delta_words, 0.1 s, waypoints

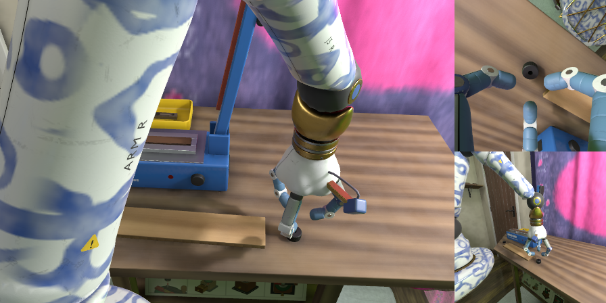R 129 479 403, 0 100 1, -100 0 -3, 37, tips 0 -27 133, 22 13 132, -23 13 132. Base. Camera 527, 2 65 76, 100 -3 0

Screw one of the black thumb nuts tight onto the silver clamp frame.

R down 4 tipaway 0 close 1t500500500i500500500m500500500 B500500500
